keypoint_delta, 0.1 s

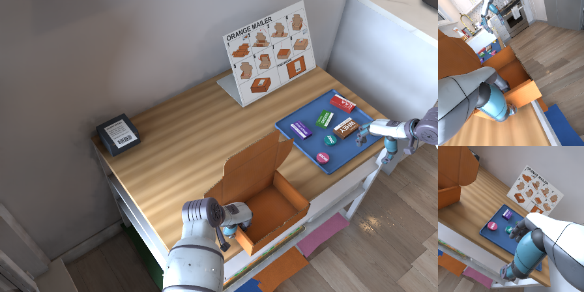R 537 1067 812, 0 100 1, -62 -1 78, 78, tips 21 9 153, 30 107 155, 6 107 154. L 65 1160 554, -1 100 0, -77 -1 -64, 3, tips 23 -46 152, 32 -69 154, 6 -71 153. Base. Camera 1996, 1 79 61, 100 -1 0

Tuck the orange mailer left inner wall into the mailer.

R500501500502500497497500504t500500500i501500500m500501500 L500505499504499502497499497t502468486i497520491m500509496 B504499500
